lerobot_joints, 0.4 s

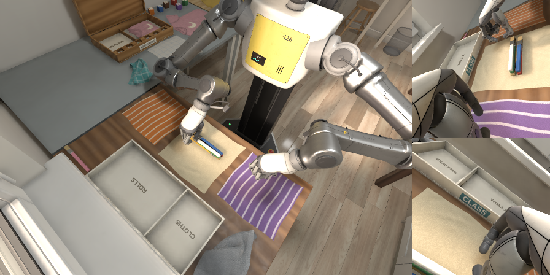R joints 43 31 -60 131 19 -109 81, 528 -58 62, 0 0 -100, 100 -2 0, 9, tips 17 33 122, 18 69 124, 7 47 80, -11 44 71. L joints 35 79 -40 138 73 -54 12, 497 241 113, 0 0 -100, -58 82 0, 9, tips 17 -32 123, 18 -69 124, 7 -47 80, -11 -44 71. Torso joints 669. Base. Camera 881 251 774, -46 -32 -83, -64 77 6
{"right_j1.pos": 43.5, "right_j2.pos": 31.2, "right_j3.pos": -59.9, "right_j4.pos": 130.9, "right_j5.pos": 18.6, "right_j6.pos": -108.6, "right_j7.pos": 80.7, "right_grip.pos": 9, "right_thumb_x.pos": 16.7, "right_thumb_y.pos": 32.5, "right_thumb_z.pos": 122.2, "right_index_x.pos": 18.5, "right_index_y.pos": 68.5, "right_index_z.pos": 124.1, "right_middle_x.pos": 7.0, "right_middle_y.pos": 46.8, "right_middle_z.pos": 79.8, "right_ring_x.pos": -10.8, "right_ring_y.pos": 43.5, "right_ring_z.pos": 71.1, "left_j1.pos": 34.6, "left_j2.pos": 78.5, "left_j3.pos": -39.8, "left_j4.pos": 138.4, "left_j5.pos": 73.1, "left_j6.pos": -54.2, "left_j7.pos": 12.1, "left_grip.pos": 9, "left_thumb_x.pos": 16.6, "left_thumb_y.pos": -32.2, "left_thumb_z.pos": 122.5, "left_index_x.pos": 18.1, "left_index_y.pos": -69.1, "left_index_z.pos": 124.1, "left_middle_x.pos": 7.0, "left_middle_y.pos": -46.7, "left_middle_z.pos": 79.9, "left_ring_x.pos": -10.8, "left_ring_y.pos": -43.9, "left_ring_z.pos": 70.8, "t1.pos": 669.1, "forward.pos": 0.0, "left.pos": 0.0, "turn_left.pos": 0.0}

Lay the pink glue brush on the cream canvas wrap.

{"right_j1.pos": 42.9, "right_j2.pos": 38.8, "right_j3.pos": -53.3, "right_j4.pos": 127.3, "right_j5.pos": 24.1, "right_j6.pos": -99.8, "right_j7.pos": 73.9, "right_grip.pos": 9, "right_thumb_x.pos": 16.9, "right_thumb_y.pos": 32.4, "right_thumb_z.pos": 122.2, "right_index_x.pos": 18.5, "right_index_y.pos": 68.4, "right_index_z.pos": 124.0, "right_middle_x.pos": 6.9, "right_middle_y.pos": 46.9, "right_middle_z.pos": 79.6, "right_ring_x.pos": -10.8, "right_ring_y.pos": 43.5, "right_ring_z.pos": 70.3, "left_j1.pos": 34.5, "left_j2.pos": 78.5, "left_j3.pos": -39.8, "left_j4.pos": 138.4, "left_j5.pos": 73.1, "left_j6.pos": -54.1, "left_j7.pos": 12.1, "left_grip.pos": 9, "left_thumb_x.pos": 16.9, "left_thumb_y.pos": -32.9, "left_thumb_z.pos": 122.5, "left_index_x.pos": 18.0, "left_index_y.pos": -69.1, "left_index_z.pos": 124.0, "left_middle_x.pos": 7.0, "left_middle_y.pos": -46.7, "left_middle_z.pos": 80.0, "left_ring_x.pos": -10.8, "left_ring_y.pos": -43.8, "left_ring_z.pos": 70.2, "t1.pos": 669.4, "forward.pos": 0.0, "left.pos": 0.3, "turn_left.pos": 0.0}
